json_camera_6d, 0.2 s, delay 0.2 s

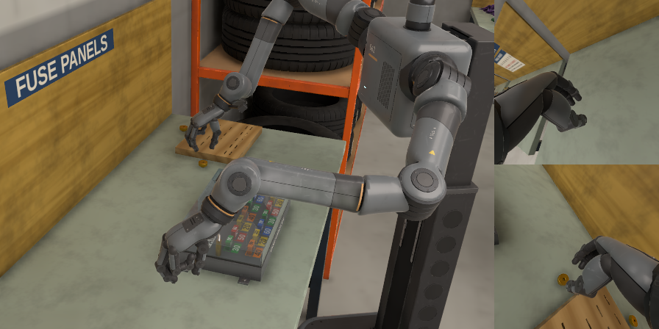R -138 -60 1820, -6 89 45, -96 8 -28, 36, tips 17 21 123, 26 73 124, 6 73 124, -13 41 67. L -123 207 1112, -4 89 45, 94 -12 32, 30, tips 17 -24 124, 26 -70 125, 6 -70 124, -13 -40 67. Base. Camera 872, 5 -88 -46
{"right": {"position": [-0.138, -0.060, 1.820], "rotation": [0.283, 0.451, -0.846, -0.957, 0.080, -0.278], "gripper": 0.036, "thumb": [0.017, 0.021, 0.123], "index": [0.026, 0.073, 0.124], "middle": [0.006, 0.073, 0.124], "ring": [-0.013, 0.041, 0.067]}, "left": {"position": [-0.123, 0.207, 1.112], "rotation": [-0.345, -0.437, 0.831, 0.938, -0.123, 0.325], "gripper": 0.030, "thumb": [0.017, -0.024, 0.124], "index": [0.026, -0.070, 0.125], "middle": [0.006, -0.070, 0.124], "ring": [-0.013, -0.040, 0.067]}, "base": [0.000, 0.000, 0.000]}

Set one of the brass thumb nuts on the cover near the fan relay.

{"right": {"position": [-0.139, -0.041, 1.833], "rotation": [0.145, 0.463, -0.875, -0.988, 0.021, -0.153], "gripper": 0.036, "thumb": [0.017, 0.021, 0.123], "index": [0.026, 0.073, 0.124], "middle": [0.006, 0.073, 0.124], "ring": [-0.013, 0.041, 0.067]}, "left": {"position": [-0.123, 0.207, 1.112], "rotation": [-0.345, -0.438, 0.830, 0.938, -0.123, 0.325], "gripper": 0.031, "thumb": [0.017, -0.023, 0.124], "index": [0.025, -0.071, 0.125], "middle": [0.006, -0.070, 0.124], "ring": [-0.013, -0.040, 0.067]}, "base": [0.000, 0.000, 0.000]}
